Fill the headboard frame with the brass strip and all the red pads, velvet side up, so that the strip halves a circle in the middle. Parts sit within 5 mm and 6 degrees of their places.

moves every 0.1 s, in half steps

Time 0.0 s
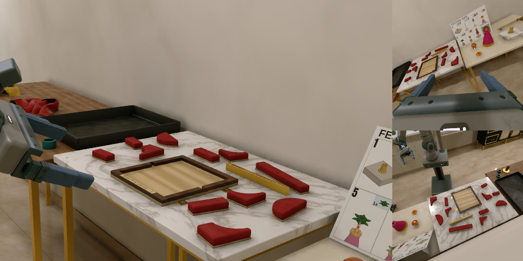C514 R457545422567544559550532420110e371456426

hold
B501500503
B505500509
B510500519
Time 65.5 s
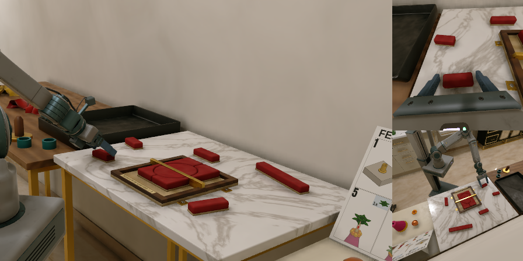C514 R432607624551567554573500431087e354512544

R500502500502500500485
R500500500
R500500500500500500500
hold
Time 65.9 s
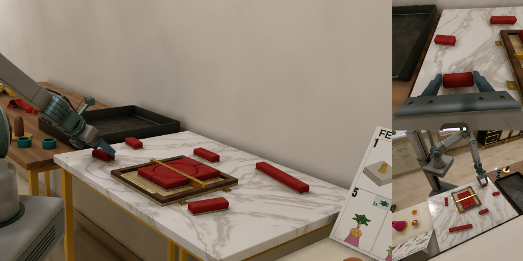C514 R432607624551567554573500432076e354513544

R500498500
R500486500
R500472498500498500500
R507450493500492500500
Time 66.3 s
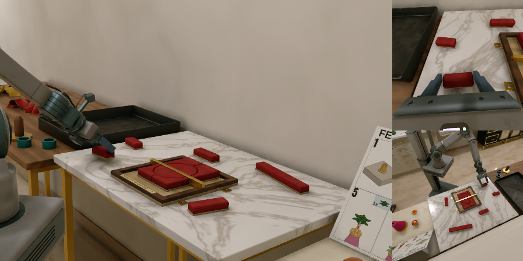C514 R432604624550567555574500432076e355510543

R517436487500482500500
R528448476500466500500
R536474468500454502500
R541492464500448502500e552482515
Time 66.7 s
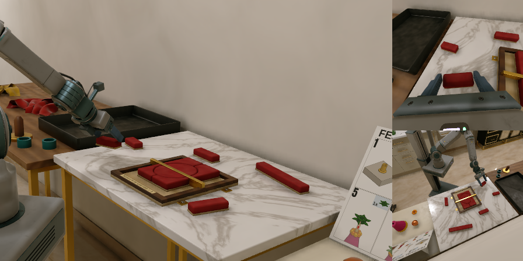C514 R438595619534567566589500454076e361500540

R541498462500448500500e565490523
R541500462500448500500e574496527
R541500462500448502500
R541500460500446502500
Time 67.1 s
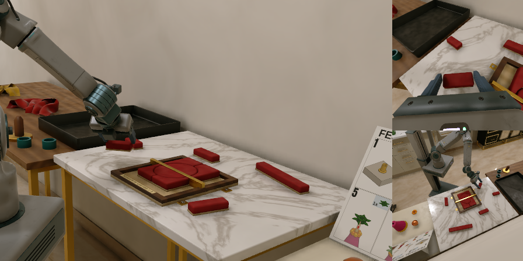C514 R447595611508567574599500490076e376499545

R541500460500446502500
R541500462500446502500
R541502460500446502500
R542504458502446500500e594534522
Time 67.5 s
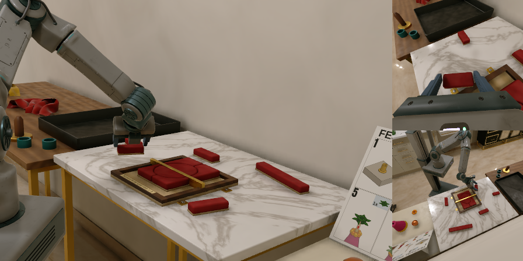C514 R456595602479567571596500529076e396501550

R540508458502446500500
R537510464500452502500
R534510467500458502500
R522510477500470500500
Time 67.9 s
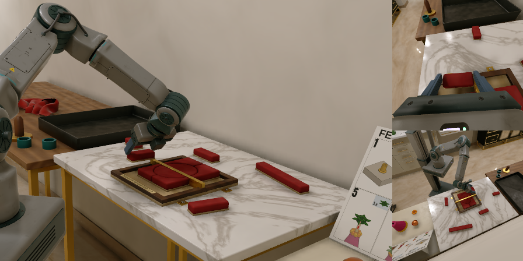C514 R463597595456567560581500559076e413509553

R513510486500482500500
R505504495
hold
hold
hold
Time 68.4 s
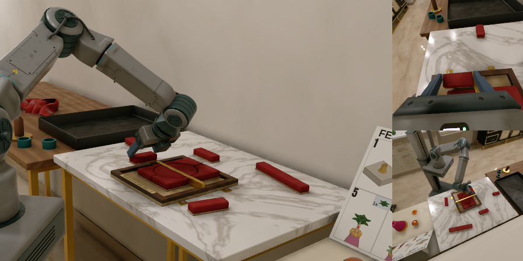C514 R464598594453567558578500563076e417512554

hold
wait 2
R500510500
R502518500500498500500
R506520499
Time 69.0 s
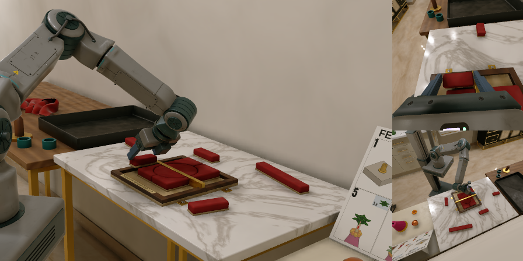C514 R464600594453567558578500563076e418513554

R508518499
R504516499
R502514500
R502510500
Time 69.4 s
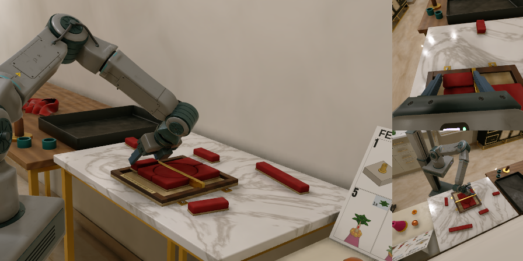C514 R465603594453567557578500563076e420515555

R500506500500500500510
R500502500500500500508
hold
hold
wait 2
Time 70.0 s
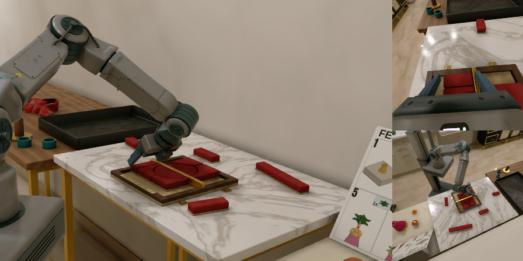C514 R465604594453567557578500563084e420516555

R500486502
R498472510500502500461e486488498
R492458537502502500500
R484458568502504500500
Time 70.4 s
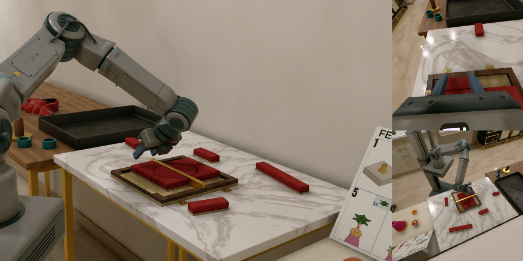C514 R465599597453567558578500562045e418514555

R478472602504504501500
R473490621504506503500
R471500631504508503500e485532518
R471500631504508503500e487538518
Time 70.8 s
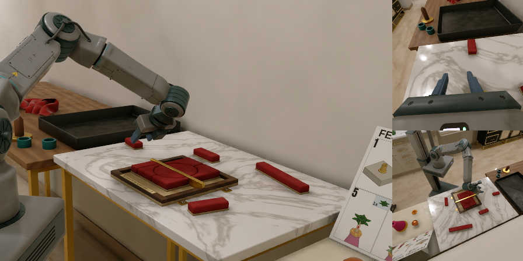C514 R460595620455565561581500559045e414516556

R472504629506508503500e495546517
R474508627506508503500
R476514616
R479520598504506501500
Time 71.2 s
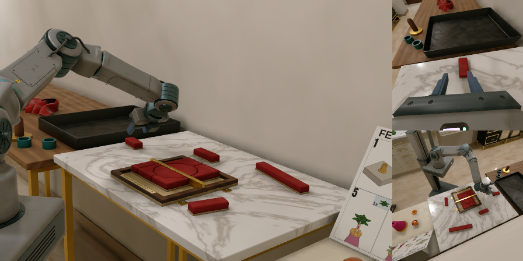C514 R454596646456562565583500556045e415526560

R486524567
R493520539504504501500
R499510516502502500500
hold
